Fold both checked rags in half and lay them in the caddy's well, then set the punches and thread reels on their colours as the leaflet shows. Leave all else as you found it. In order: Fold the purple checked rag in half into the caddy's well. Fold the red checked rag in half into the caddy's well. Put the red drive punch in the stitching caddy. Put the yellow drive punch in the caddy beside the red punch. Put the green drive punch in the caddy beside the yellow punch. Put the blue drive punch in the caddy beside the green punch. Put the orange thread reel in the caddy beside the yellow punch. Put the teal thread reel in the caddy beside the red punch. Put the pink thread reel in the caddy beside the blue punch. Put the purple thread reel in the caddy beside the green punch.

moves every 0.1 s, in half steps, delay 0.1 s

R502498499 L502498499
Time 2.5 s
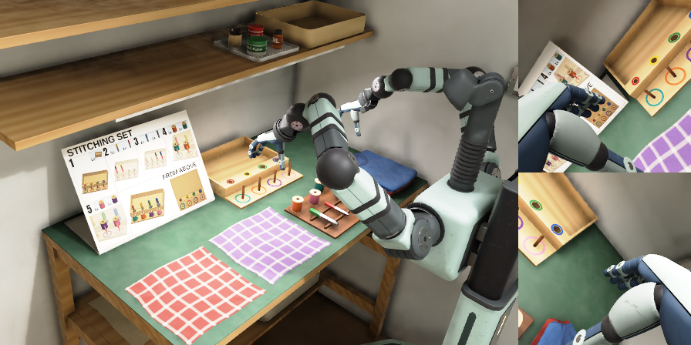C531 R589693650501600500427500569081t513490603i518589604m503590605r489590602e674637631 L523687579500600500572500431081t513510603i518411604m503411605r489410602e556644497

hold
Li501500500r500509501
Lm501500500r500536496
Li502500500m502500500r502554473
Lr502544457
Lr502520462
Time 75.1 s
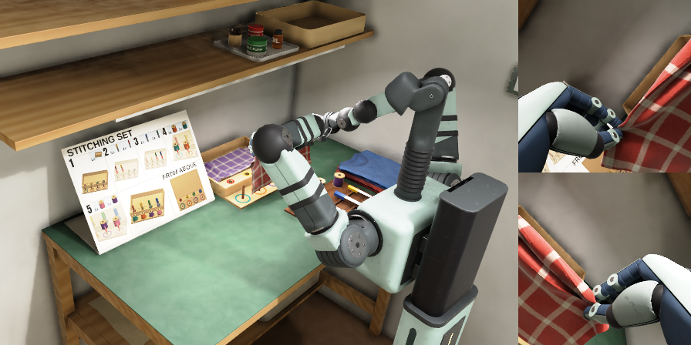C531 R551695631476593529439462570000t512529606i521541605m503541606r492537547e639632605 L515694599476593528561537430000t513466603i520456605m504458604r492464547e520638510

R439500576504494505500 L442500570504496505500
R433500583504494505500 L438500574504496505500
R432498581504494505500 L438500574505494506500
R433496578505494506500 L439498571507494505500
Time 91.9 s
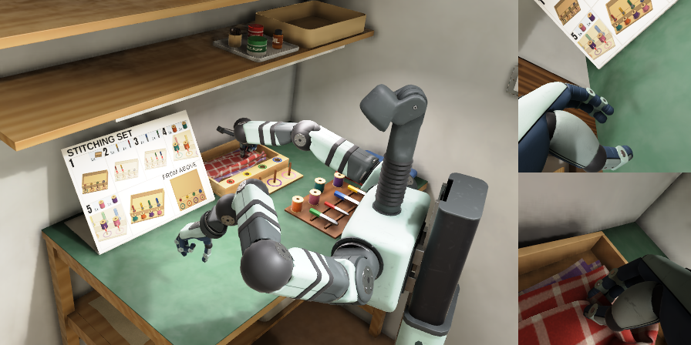C531 R506738676486598516545492589002t513529605i520546605m505543606r492534556e551677600 L479712501500600500590500456040t512486604i520434605m506434605r492466556e518654426

Rt500504499i500495500m500498499
Ri499494499
Rt500508498i499497499m499495498
Rt500513496i498496498m499493497r500500498
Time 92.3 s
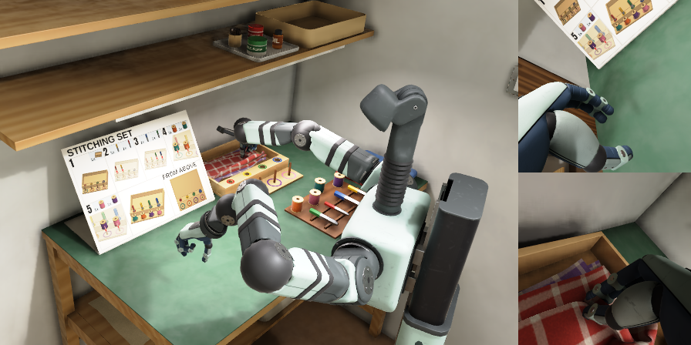C531 R506738676486598516545492589001t513528606i521542606m506542607r492534556e551677600 L479712501500600500590500456040t512486604i520434605m506434605r492466556e518654426

Rt501518494i498494497m499490495
Rt501519494r500500497
R502500502
R502496504r500500498
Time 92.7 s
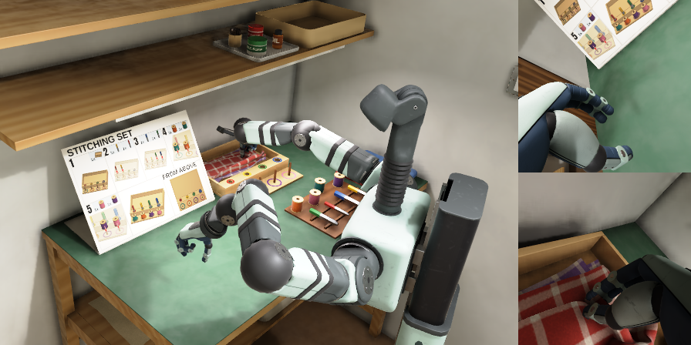C531 R506738676486598516545492589001t513529606i521543605m507541607r492534553e551677600 L479712501500600500590500456040t512486604i520434605m506434605r492466556e518654426

R502492506r500500498
R502490506r500500498
Rr500500498
Rr500500498
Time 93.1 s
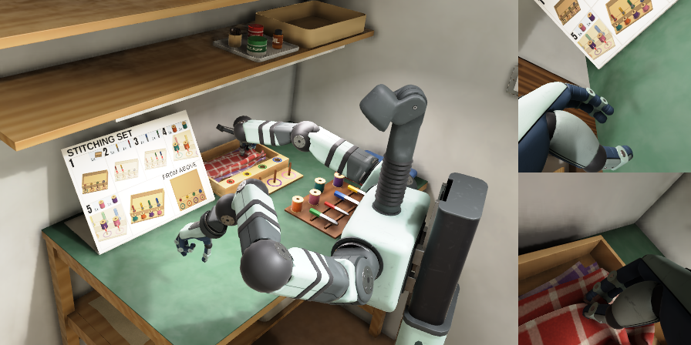C531 R506737677486598516545492589001t513529606i521543605m507542607r492534551e551678600 L479712501500600500590500456040t512486604i520434605m506434605r492466556e518654426

Rr500500498
Rr500501498
hold
Rr500501499
R506498500r500501499
hold
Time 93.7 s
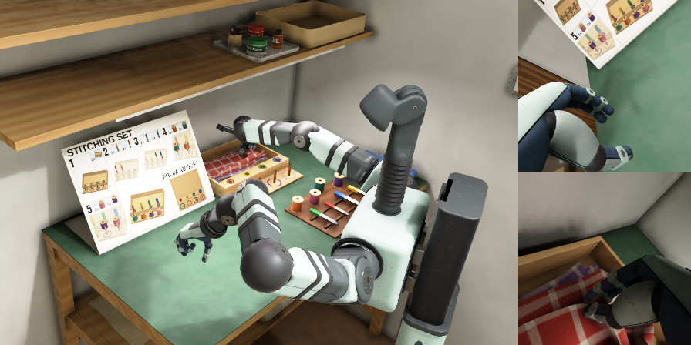C531 R506737677486598516545492589001t513529606i521543605m507542607r492535548e551678600 L479712501500600500590500456040t512486604i520434605m506434605r492466556e518654426

Rr500501499
hold
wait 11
R500498502
R496498506
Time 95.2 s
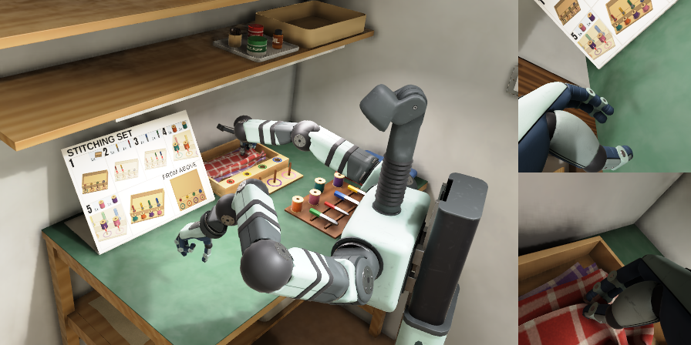C531 R506737677486598516545492589001t513529606i521543605m507542607r492536547e551677600 L479712501500600500590500456040t512486604i520434605m506434605r492466556e518654426

R493500510
R489500513
R489500513
R489504511
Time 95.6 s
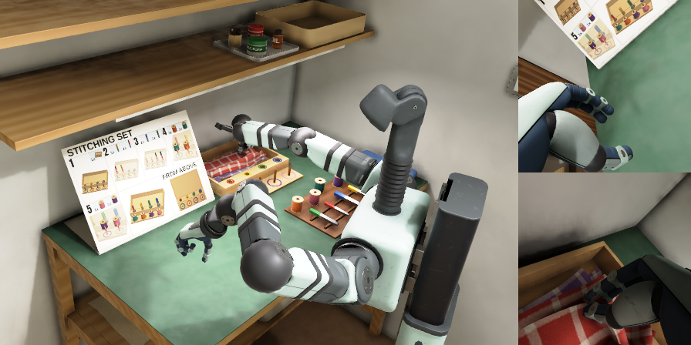C531 R504737679486598516545492589001t513529606i521543605m507542607r492536547e549684601 L479712501500600500590500456040t512486604i520434605m506434605r492466556e518654426

R492504506
R496504502
R502502500502500500500
R504500500
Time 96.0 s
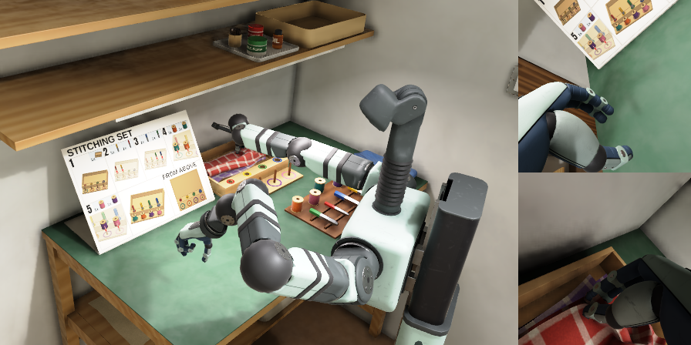C531 R501738681486598516545492589001t513529606i521543605m507542607r492536547e549692602 L479712501500600500590500456040t512486604i520434605m506434605r492466556e518654426

hold
hold
hold
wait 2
R506500498
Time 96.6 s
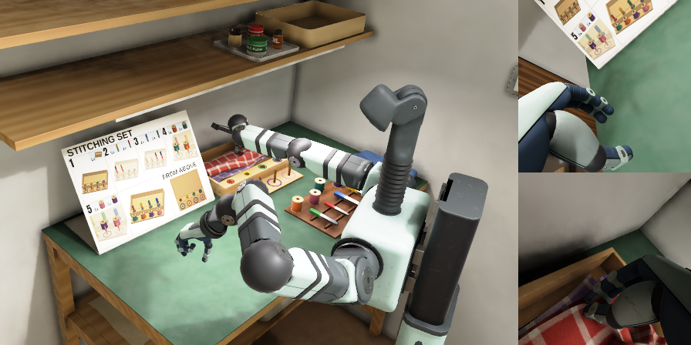C531 R501738681487598517545491589001t513529606i521543605m507542607r492536547e549692601 L479712501500600500590500456040t512486604i520434605m506434605r492466556e518654426

hold
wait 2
Rt501517494i498495498m497492495r500500501
Rt500510496i499500499m498498497r500499504
Rt500502498i499505500m499506498r500498506
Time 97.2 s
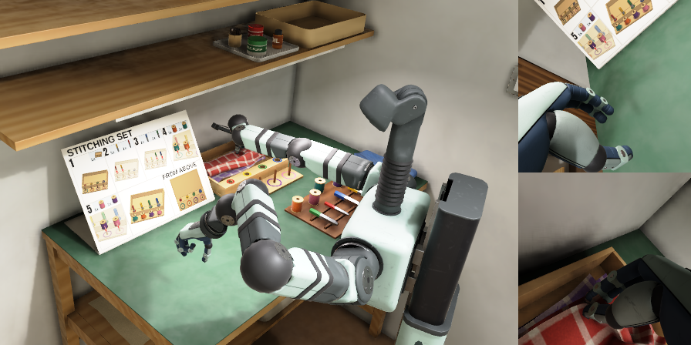C531 R501738681487598517545491589001t513529606i521543605m506542607r492536547e549692601 L479712501500600500590500456040t512486604i520434605m506434605r492466556e518654426

Rt500499499i500506500m500508499r500500506
Ri500506500m500507500r500499505
Rm500504500
Ri500501500
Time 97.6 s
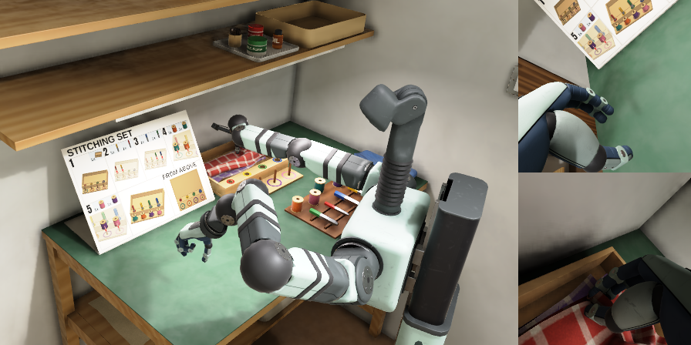C531 R501738681487598517545491589007t513529604i520549605m505549605r492535554e549692601 L479712501500600500590500456040t512486604i520434605m506434605r492466556e518654426

hold
Rt500498500i500501500m500501500
R506500500i500501500
R506500502t500497500i500503500m500503500
R506500502
R506500504t500497500i500503500m500503500
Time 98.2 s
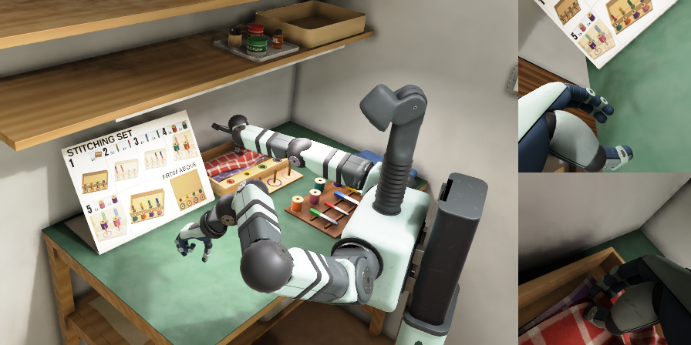C531 R501738682487598517545491589012t513527604i520552605m505552605r492534555e549692602 L479712501500600500590500456040t512486604i520434605m506434605r492466556e518654426

R508500503t500496500i500503500m500503500
R508500503i500503500m500503500
R508500503t500495500i500504500m500504500
R508500503
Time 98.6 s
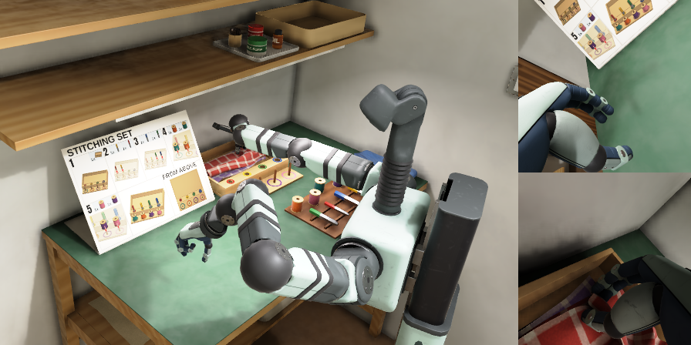C531 R502739683486598517545491589019t513523604i520555605m505555605r492534555e550692602 L479712501500600500590500456040t512486604i520434605m506434605r492466556e518654426

R506500504t500494500i500504500m500504500
R506500504i500502500
R508502505t499494500i500504500m500504500
R510500507t499495500
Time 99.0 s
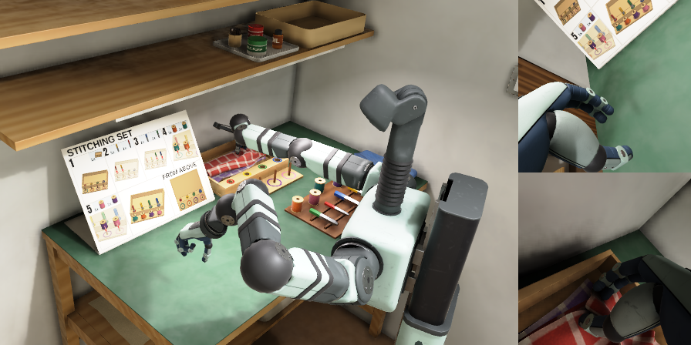C531 R503739684487598517545491589029t513518604i520559605m505559605r492534555e550693603 L479712501500600500590500456040t512486604i520434605m506434605r492466556e518654426

R515496511
R519486511e506500508
R518472503498500502500
R522458497497500508500t500502500m500503501e508442502
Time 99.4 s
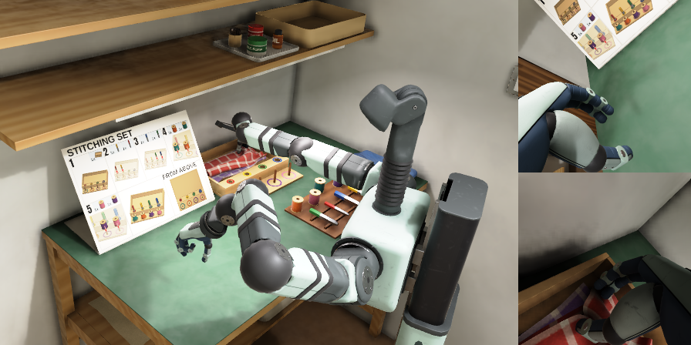C531 R504738686487598516545491589036t512513604i520562605m505560604r492534555e551693604 L479712501500600500590500456040t512486604i520434605m506434605r492466556e518654426

R525446486495498512500t500503500m500504501e522392501
R523446479495496514500
R517458479497496512500m500501500
R511476485496498506500m500499500
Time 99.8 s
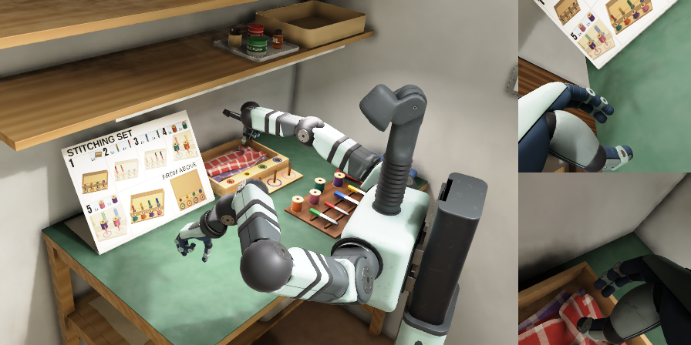C531 R508727684478597513544498590035t512515604i520562605m506563605r492534555e556673605 L479712501500600500590500456040t512486604i520434605m506434605r492466556e518654426

hold
hold
hold
R504498498500500502500
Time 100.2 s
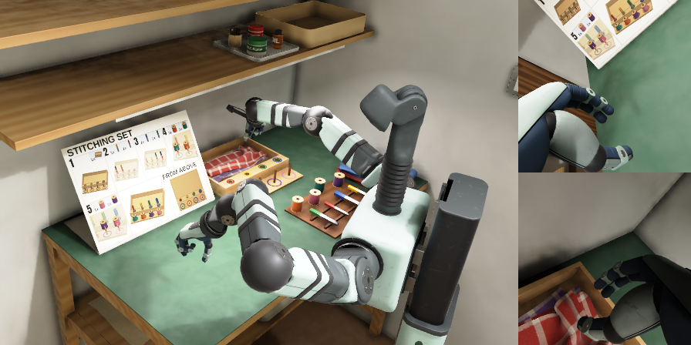C531 R509724682476596511543500590034t512516604i520562605m506562605r492534555e559667605 L479712501500600500590500456040t512486604i520434605m506434605r492466556e518654426

hold
hold
R502500500
hold
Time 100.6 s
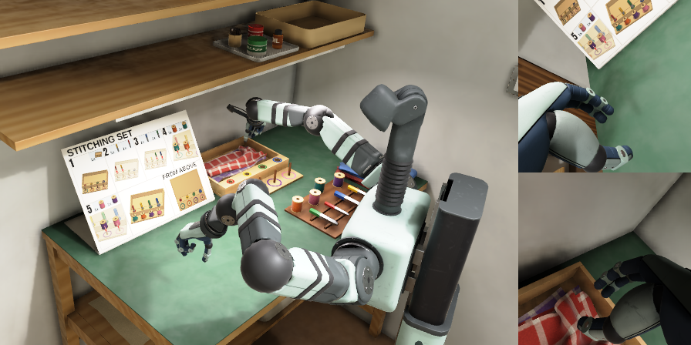C531 R509724682475596511543501590034t512516604i520562605m506562605r492534555e559667606 L479712501500600500590500456040t512486604i520434605m506434605r492466556e518654426

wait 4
R502498498
hold
hold
hold
R498500494500502500500t500499500i500501500m500502500
R491500487500506500500i500502500
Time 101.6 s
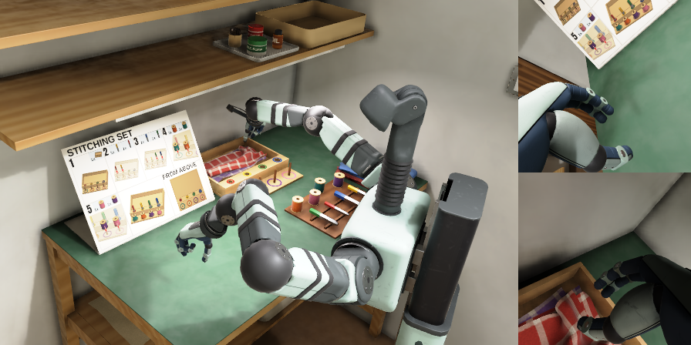C531 R509724682475596511543501590034t512516604i520562605m506562605r492534555e559667606 L479712501500600500590500456040t512486604i520434605m506434605r492466556e518654426

R485500477500508500500t500497500i500504500m500504500
R480502471500510500500t500499500i500502500m500501500
R480502471502510500500t500496500i500504500m500504500
R480502471502510500500t500498500i500501500m500501500
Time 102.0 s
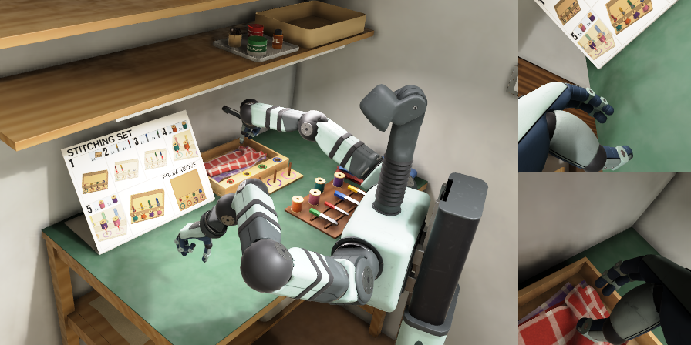C531 R505725678476596513548501588039t512514604i520565605m506565605r492534555e554671602 L479712501500600500590500456040t512486604i520434605m506434605r492466556e518654426

R480502471500512502500t500495500i500504500m500504500
R480502469500512502500t500499500i500501500m500501500
R480502469500510500500t501496500i500504500m500504500
R480502469500510500500t501499500i500501500m500501500
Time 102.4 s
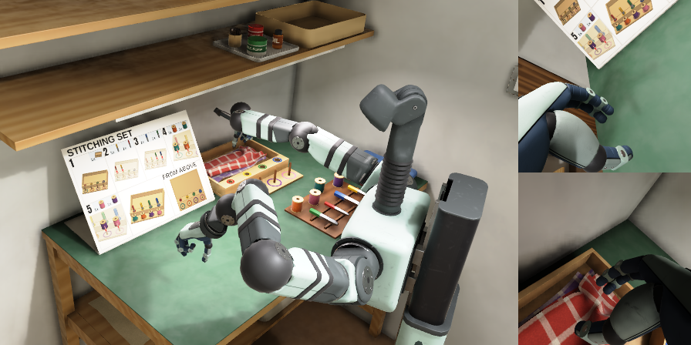C531 R500725672476596516556500583046t512510604i520569605m506568605r492534555e549678597 L479712501500600500590500456040t512486604i520434605m506434605r492466556e518654426

R480502469500510500500t500496500i500504500m500504500
R480502471500510500500t500499500i500501500m500501500
R482504471500510500500t500496500i500504500m500504500
R484508473500510502500t500499500i500501500m500501500
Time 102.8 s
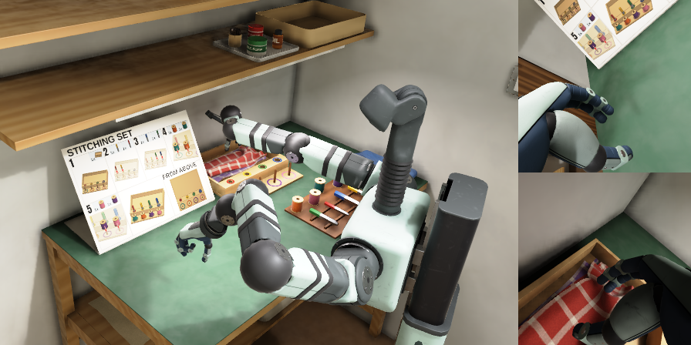C531 R495726666478596518562500579051t513508604i520571605m506571605r492534555e545685593 L479712501500600500590500456040t512486604i520434605m506434605r492466556e518654426

R486518475500508502500t500495500i500504500m500504500
R491526477500506500500t500493500i500506500m500507500
R497534480t500492500i500507500m500507500
R503534482t500495500
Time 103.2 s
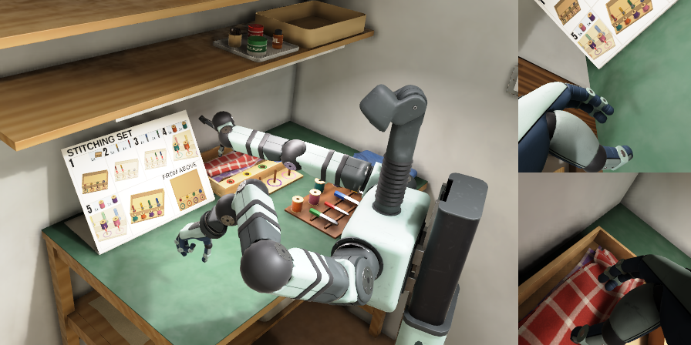C531 R491730660479596519567500574060t513503605i520576605m506576605r492534555e543689590 L479712501500600500590500456040t512486604i520434605m506434605r492466556e518654426

R515524481500500502500e495508488
R523512479e495500488
R525506478e497488490
R527506480e500474494
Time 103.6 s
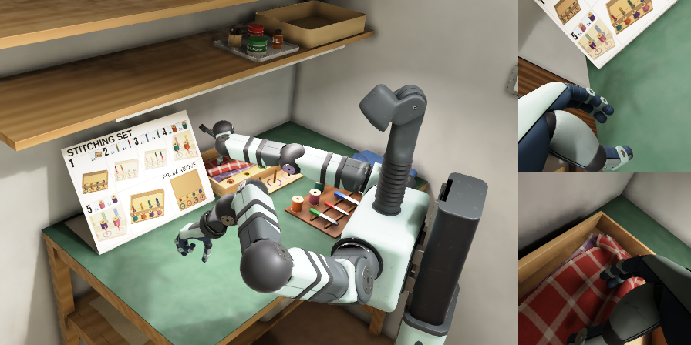C531 R492735656478596519567500574069t512498605i520580605m506580605r492534555e542690588 L479712501500600500590500456040t512486604i520434605m506434605r492466556e518654426

R527506484e504466502
R525508482e509464509
R521508485e509464511
R517502489e509468509
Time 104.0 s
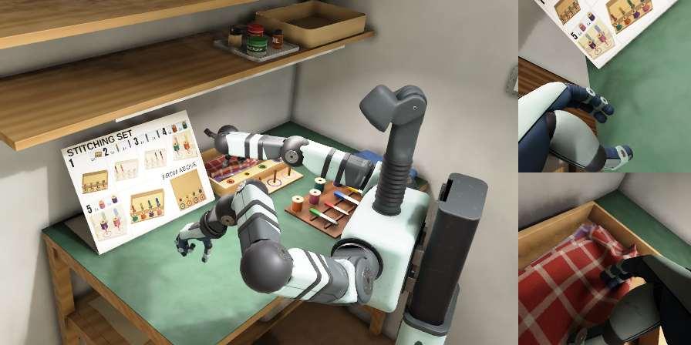C531 R497737652478596519567500574070t512498605i520580605m506580605r492534555e543683588 L479712501500600500590500456040t512486604i520434605m506434605r492466556e518654426

R512482495e508470500
R508462503500498500500e506472494
R513456521500494500500e512466503
R523462541500488500500e523458521
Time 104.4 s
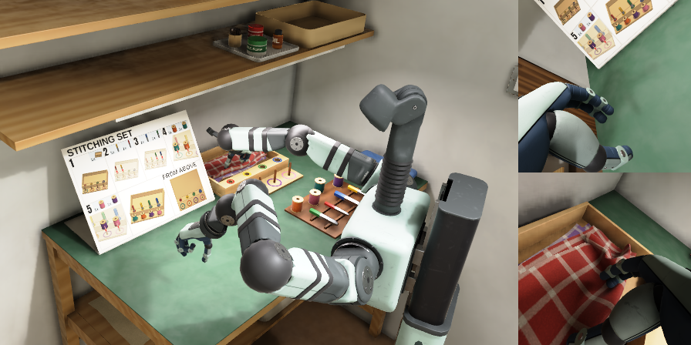C531 R499733652478596520566500575070t512498605i520580605m506580605r492534555e546675589 L479712501500600500590500456040t512486604i520434605m506434605r492466556e518654426

R532470562498482500500e534458538
R537478576498478498500e541466544
R539480582500478498500e543478547
R537480578500478500500e541484546
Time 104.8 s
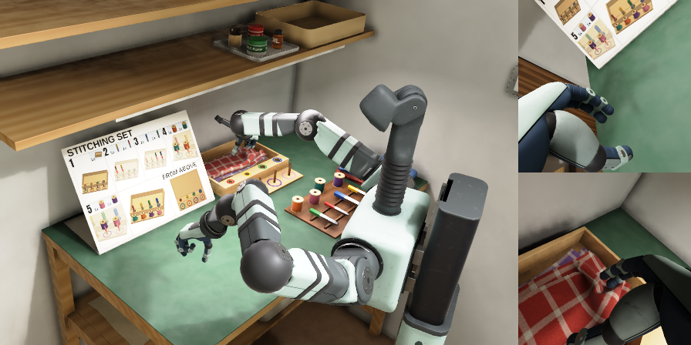C531 R504727664477596516557500582070t512498605i520580605m506580605r492534555e553665596 L479712501500600500590500456040t512486604i520434605m506434605r492466556e518654426

R530484562500480500500
R523488543500486500500
R513492521
hold
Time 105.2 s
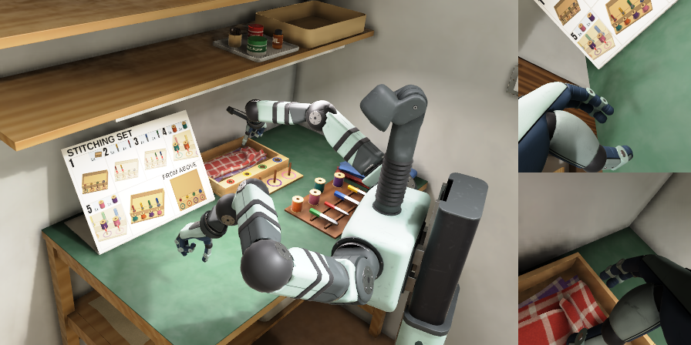C531 R510723678476596512545500590070t512498605i520580605m506580605r492534555e561662604 L479712501500600500590500456040t512486604i520434605m506434605r492466556e518654426

hold
hold
R502502500t500501500i500499500m500499500
R500504500502502498500t500507501i499497501m500497500
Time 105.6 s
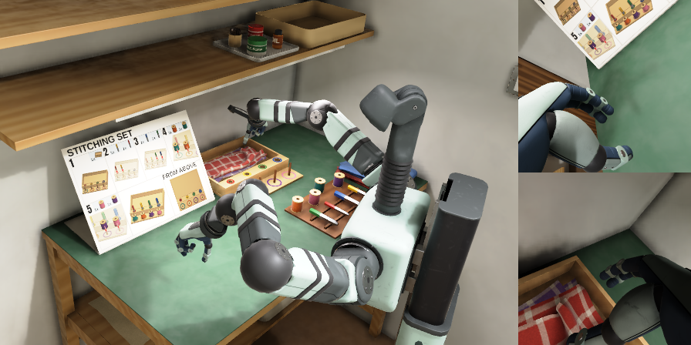C531 R510723678475596512544500590069t512498605i520580605m506580605r492534555e561662605 L479712501500600500590500456040t512486604i520434605m506434605r492466556e518654426

R498508500502504498500t500501500i500499500m500499500
R496510500502504498500t500503500i500496500m500496500
R498508500502506498500t500502500i500498500m500496500
R498510500502506496500t500503500i500497500m500495500
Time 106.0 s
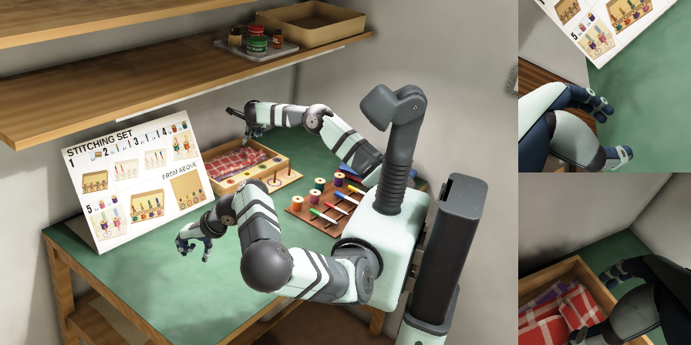C531 R509725679477596514546498589063t513502605i520577606m506577605r492534555e559665604 L479712501500600500590500456040t512486604i520434605m506434605r492466556e518654426

R498510500502506496500t500503500i500497500m500496500
R496510500502506498500m500495500
R498510500502506498500t500503500i500497500
R498510500502506498500t500503500i500497500m500496500
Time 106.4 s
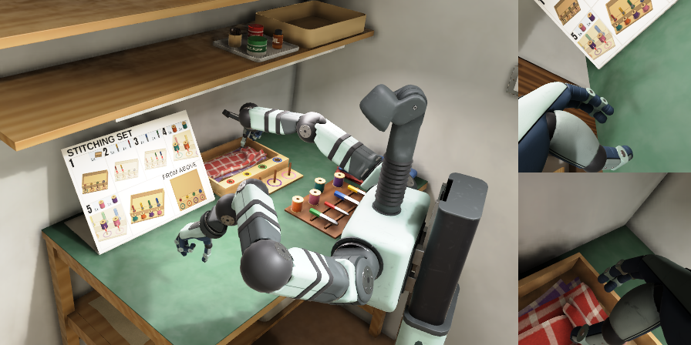C531 R508727679481597516551496586055t513505605i520574606m506571605r492534555e554671602 L479712501500600500590500456040t512486604i520434605m506434605r492466556e518654426

R498510500502506498500i500497500m500496500
R498510500502506498500t500504500i500497500m500495500
R498510500502504496500i500496500
R498510500502504496500t500505500i500496500m500496500
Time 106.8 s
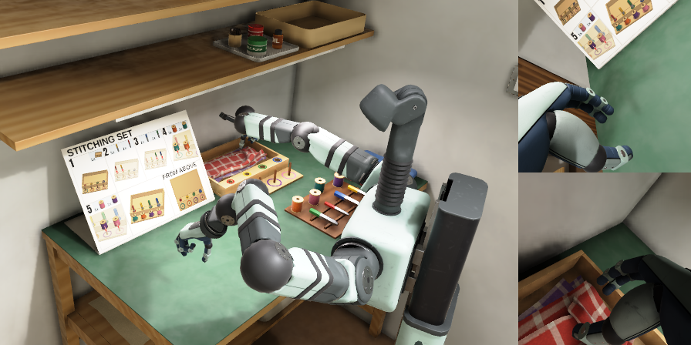C531 R507730680483597518554494584047t513508605i520570606m506566605r492534555e551678601 L479712501500600500590500456040t512486604i520434605m506434605r492466556e518654426

R498512500502504498500i500496500m500497500
R498514498502504498500t500504500i500495500
R502518498t500504500i500495500
R504522498t500505499i500497499m500497499
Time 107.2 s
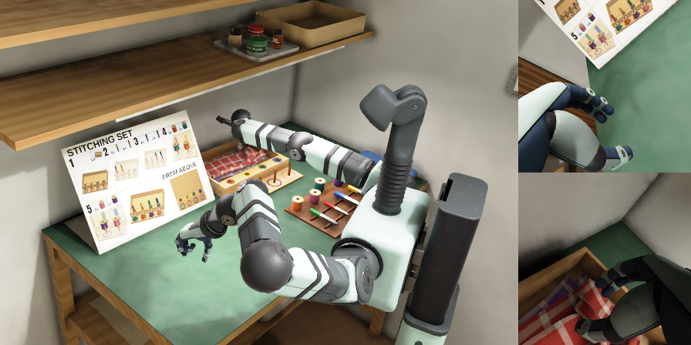C531 R506733680486597520557491582038t513513605i520564606m506563605r492534555e549686600 L479712501500600500590500456040t512486604i520434605m506434605r492466556e518654426

R504524500t501515497i499492498m500493498r500500498
R504524500t500501500i500499500m500501500r500500501
R504518500i500502501m500503501r500500501
R504512498
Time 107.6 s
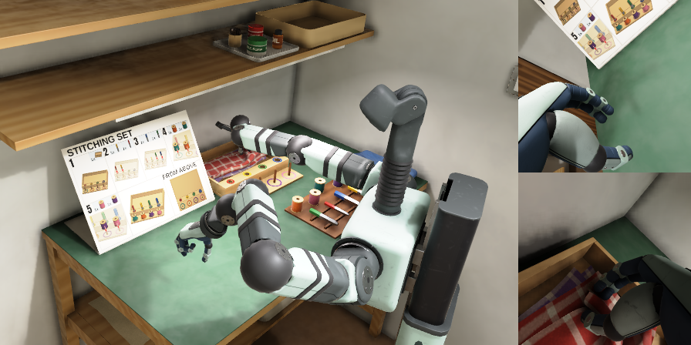C531 R506738680486597520557491582027t513521604i520560605m506560605r492534555e549689600 L479712501500600500590500456040t512486604i520434605m506434605r492466556e518654426

R506506498
hold
Rt499496500
hold
Rt499495501
